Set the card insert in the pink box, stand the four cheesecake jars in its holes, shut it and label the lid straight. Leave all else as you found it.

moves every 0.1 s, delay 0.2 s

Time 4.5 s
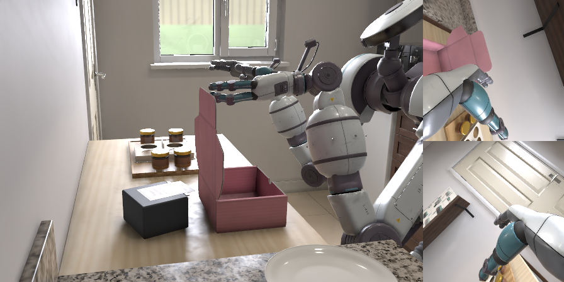C515 R516544694448498415419469550119t521486652i530630654m506630655e618655705 L511533539414493551550469581119t521513652i530370654m506370654e600633497

hold
R500498500e504497504 L500498500e498502510
R501493500e510490510 L501492500e495505530
R501486501e514482514 L501485501e494502544
R501480501e514476514 L501479501e494495547
R501475500e512472515 L500474501e493488546
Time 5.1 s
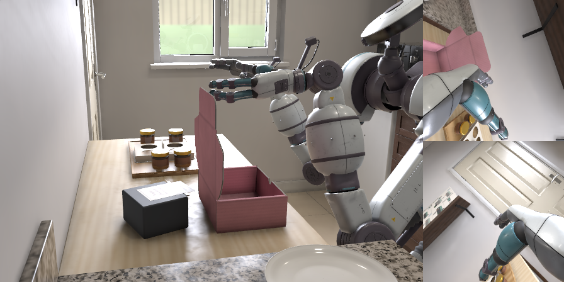C515 R516543693448498415419470551119t521486652i530630654m506630655e619653707 L511532539414493551550469581119t521513652i530370654m506370654e599634502

R500471500e509470516 L500471500e491482545
R500472500e507471513 L500472500500499501500e493480538
R500477500e506475508 L500476501e497481529
R500479500500500501500e506478505 L500479500e499482525
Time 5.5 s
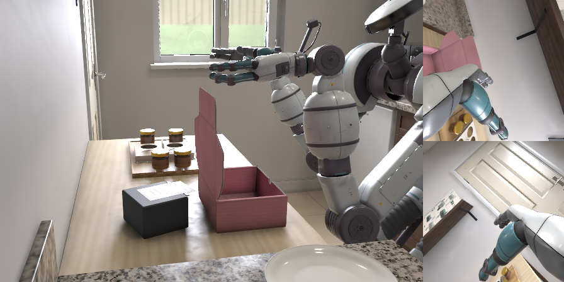C515 R516532694448498415419469550119t521486652i530630654m506630655e624641714 L511521539414493551551469581119t521513652i530370654m506370654e595628521

R500479500e505478505 L500479500e499481524
R500479500e504478505 L500479500500500500500e499480523
R500479500e504478505 L500480500e499480522
R500480500e504478504 L500481500e500480522
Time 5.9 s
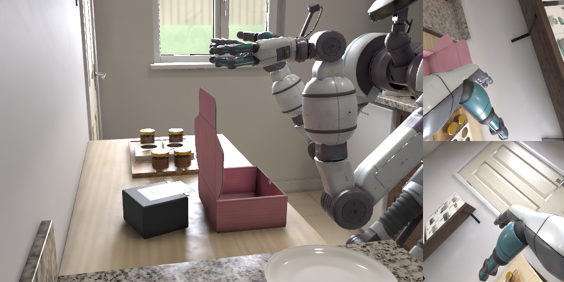C515 R516521694448498415419469550119t521486652i530630654m506630655e626631718 L512510540414492551551470581119t521514652i530370654m506370654e594620532

R500480500e504478504 L500480500e500479523
R500479500e504477505 L499479500e499477525
R500480500e505477505 L499479500e500477527
R500482500e507477504 L500482501e502478530
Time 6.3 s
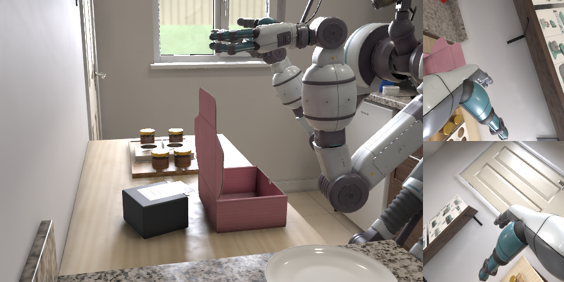C515 R516512694448498415419469550119t521486652i530630654m506630655e627621720 L511501539414492551551470581119t521514652i530370654m506370654e594611542

R499487500e510480502 L500488500e507481531
R499494500500500499500e509486502 L499495500e506487531
Re506494502 L499500500500500499500e502493523
hold
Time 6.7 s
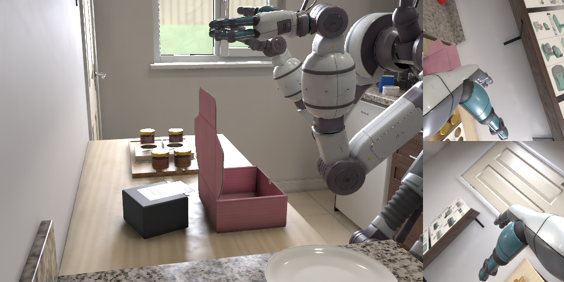C515 R516505694448498415419469550119t521486652i530630654m506630655e630612721 L511495539414492551551470581119t521514652i530370654m506370654e595602554

L499499500
hold
hold
B500502501
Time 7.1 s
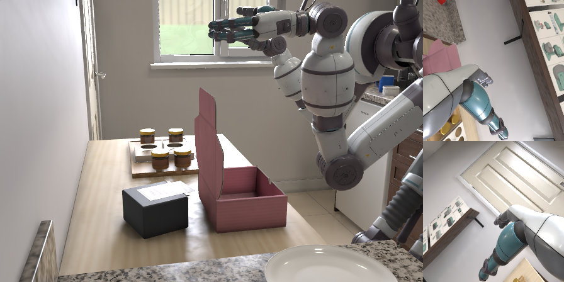C515 R516506694448498415419469550119t521486652i530630654m506630655e632610722 L511495539414493551550469581119t521514652i530370654m506370654e596601559

B501507503
B502515505
B503522508
B504528511
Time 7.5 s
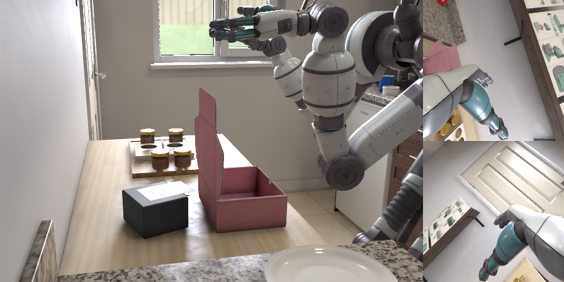C515 R516506692448498414419470550119t521486652i530630654m506630655e631610721 L512495538414493550550469581119t521514652i530370654m506370654e596601558

B505532512
B505533512
B504532512
B504530512
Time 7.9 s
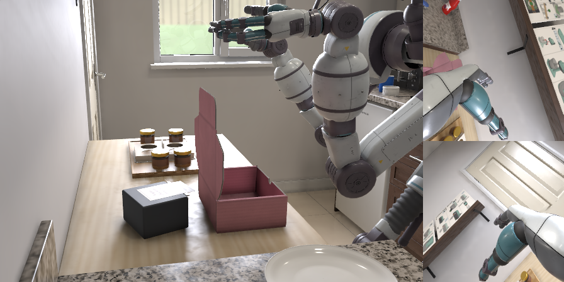C515 R515506676451498413418469548119t521486652i530630654m506630655e630610708 L515495522413493548548469582119t521514652i530370654m506370654e599601545

B504526510
B503519507
B501511504
hold
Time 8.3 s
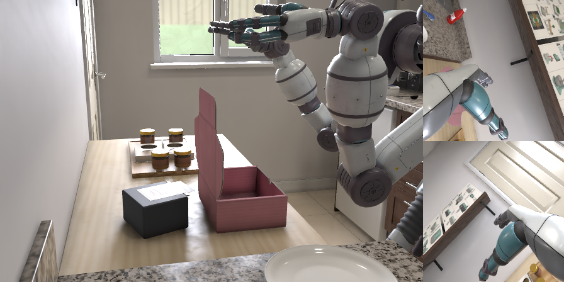C515 R516505656454498411416469545119t521486652i530630654m506630655e629610694 L521495501411493545545469584119t521514652i530370654m506370654e603601529

hold
L500499503500499500500
hold
hold
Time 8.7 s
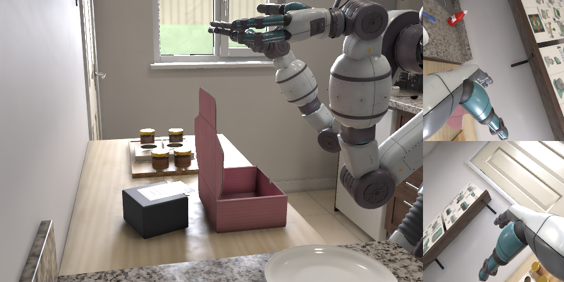C515 R516506654454498411416469544119t521486652i530630654m506630655e629610691 L522495500411493545544469584119t521514652i530370654m506370654e605601526

hold
hold
hold
R496502495502499499500t500502501i500498501m500498500 L499499502498500500500t500498501i500502501m500502500e500501490
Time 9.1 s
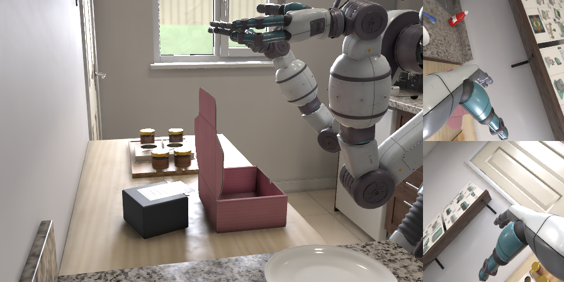C515 R516506654454498411416469544119t521486652i530630654m506630655e629610691 L522495500410493544544469584119t521514652i530370654m506370654e605601526

R491504488504498498500t500505501i500494501m500494500 L498498503495501499500t500495501i500506501m500506500e501501477
R484507476507496497500t500508501i500492501m500491500 L497496505490502498500t500492501i500508501m500509500e501499460
R477510467510494496500t500510501i500491500m500490500 L496494507486503498500t500490501i500509500m500510500e501496446
R471514461513493494500t500510500i500491500m500490500 L494494508483503497500t500490500i500509500m500510500e502492432
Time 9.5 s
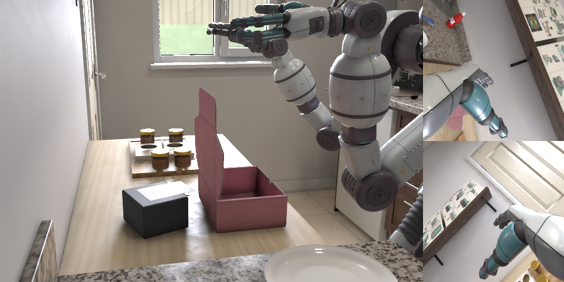C515 R513507651456502410414469541114t522490653i530624655m506626654e628609692 L521495501411496545544473586114t522510653i530376655m506374654e605601522

R469514458514493494500t500510500i500490500m500489500 L494494509482504497500t500490500i500510500m500511500e503485424
R469515456514493494500t500510500i500490500m500489500 L495494509481504497500t500490500i500510500m500511500e505479421
R469515455514492494500t500511500i500490500m500489500 L496495508481504497500t500489500i500510500m500511500e506472423
R468514455514492494500t500511500i500490500m500490500 L496494507481504497500t500489500i500510500m500510500e507465426
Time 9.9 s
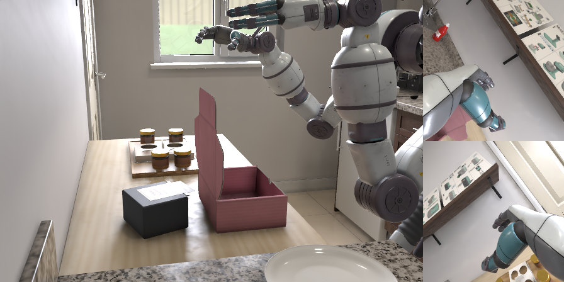C515 R503513636465519408409470528091t522502653i530613655m506614654e618598701 L519493504412509547546490588091t522498653i530387655m506386654e606597496

R468514456514493494500t500510500i500490500m500490500 L496495506481504497500t500490500i500510500m500510500e506466442
R470514459514494494500t500509500i500489500m500489500 L496496505483504497500t500491500i500511500m500511500e502472462
R473514462514494495500t500509500i500489500m500489500 L496496506484504497500t500491500i500511500m500511500
R476513468513495496500t500509500i500489500m500489500e467448509 L497496505485503497500t500491500i500507500m500510500
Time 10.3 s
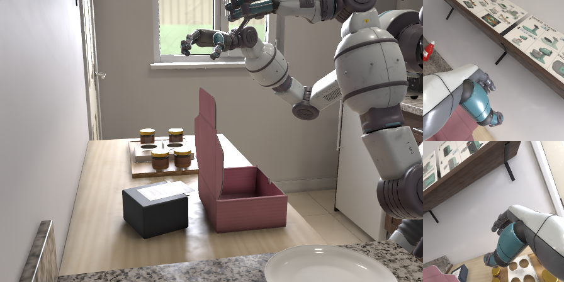C515 R489521614481543412404475509061t522517653i530598655m506599655e602580709 L517492508416528546551514585061t522483653i530402655m506402655e608585467

R479512475513497497500t500509500i500489500m500490500e472453506 L498496504486503497500t500491500i500505500m500505500
R482512480513498497500t500510500i500494500e472473494 L498497503487503498500t500499500i500503500m500501500
R482515481514498498500t500510500i500494500m500495500e468489482 L498498503485502498500t500501500m500501500
R481517481517498498500t500500499m500499500e466493477 L497497503483502497500t500499500i500502500
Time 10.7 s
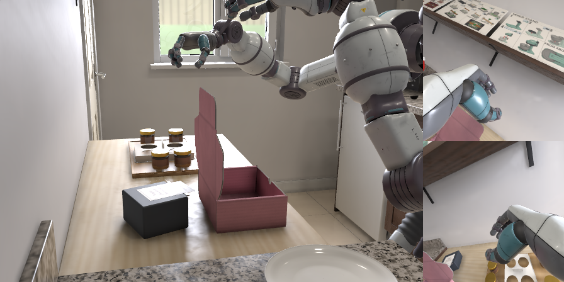C515 R480527602490560421402480498036t522528653i530584655m506585655e588559713 L516491510419541541555529578040t522472654i530411655m506412654e607576458

R481518484519498499500t500506498i500492498m500496499 L496497502482503496500t500495499i500503499
R484518487519499500500t500501500i500499500m500498500 L496497501481503496500t500499500i500501500
R487519490520500501500t500503501m500498500 L498498501481503496500t500499500i500499500
R488518494520500501500t500499500i500501500 L499496499482502496500t500499500i500499500
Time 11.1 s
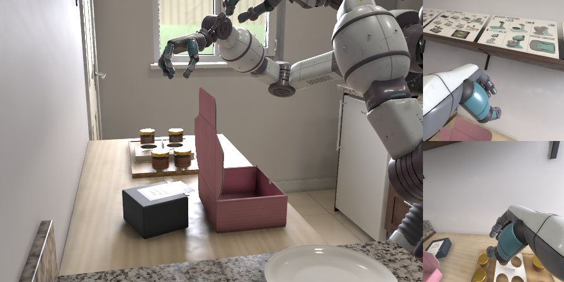C515 R472536596494578438402485490023t522535652i530577654m506580654e574555705 L514490510422554532559545567037t522471653i530415654m506413654e607567452

R489518496520500501500t500507498i500495498m500496499 L498497499482502496500
R489519498520501502500t500501500i500501500m500499500 L497497498482502496500e501474484
R490520498519501502500i500502501m500501500 L497498498481502496500
R491520499519501502500 L498497497481502496500
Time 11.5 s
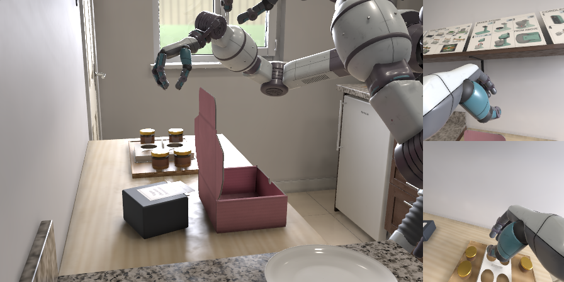C515 R467544594493592462402487486018t522539652i530576653m506578654e565553696 L514490509427566517564558551037t522470653i530414654m506413654e606557446

R492520499520501502500 L499496497482503496500
R492520499520500502500 L500496497482503496500
R492522499520500502500 L502496498482504498500
R492524499520500502500 L504495500482505500500e508481487
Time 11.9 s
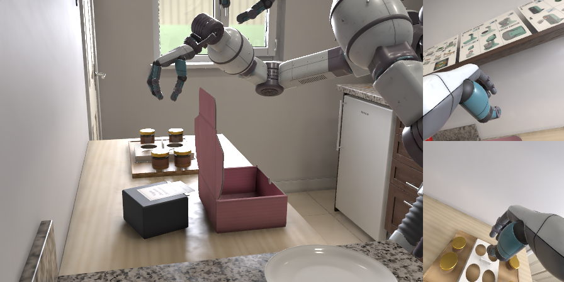C515 R463553595491599490402489484022t521537653i530579655m506580654e558552689 L513489507431573500569565532037t522470653i530414654m506413654e607546440

R493527498519500501500 L505495502482506500500
R493530498519500500500 L506496502482506500500
R495533498519500499500 L505498502483506500500
R496536498518500499500e492504484 L504499502484505500500
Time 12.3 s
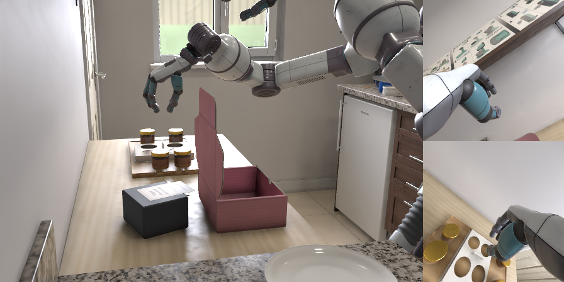C515 R460564596489598517402493481022t521537653i530579655m506580654e553552682 L515487507431571485571570508037t522470653i530414654m506413654e609538435

R498530498513499499500 L503499501488504500500
R499520499508499499500 L502499501493503500500
R500511500504500499500 L502499501497502500500
R501506499502500499500 L502499501498501500500
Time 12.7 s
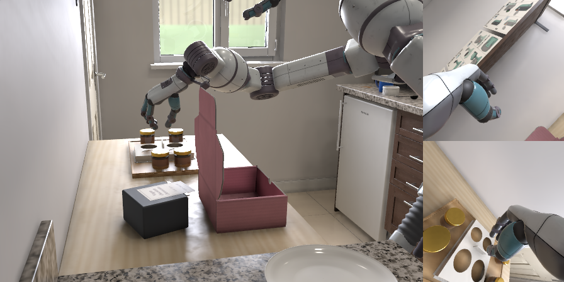C515 R458577596491592538402499479022t521537653i530579655m506580654e550554675 L516486507430567475571570489037t522470653i530414654m506413654e612533432

R500501499501500500500
L500500500
R500500500
hold
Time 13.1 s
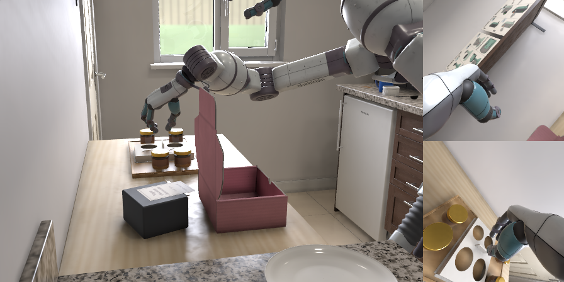C515 R458579596491591541402500479022t521537653i530579655m506580654e549555673 L517486507430566474571569486037t522470653i530414654m506413654e613532431

hold
R500503501 L500501499499500499500
R501508502 L499504497498501498500
R502515504 L499509493495502496500
R503522506500501500500 L499514490491503493500
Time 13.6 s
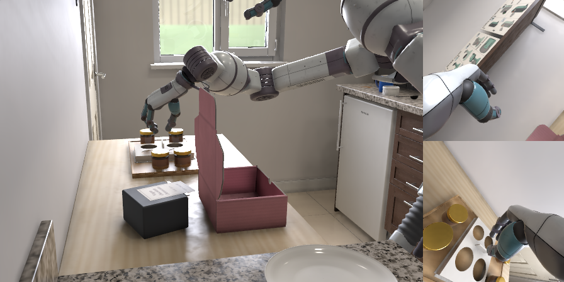C515 R459580596491591541402500479022t521537653i530579655m506580654e550555674 L517486507430567473571569485037t522470653i530414654m506413654e613532431

R502525507 L499516488489503492500e512490489
R500522508 L499517488489504492500
R499516507 L500513490492503493500
R499511505 L501508494495502495500
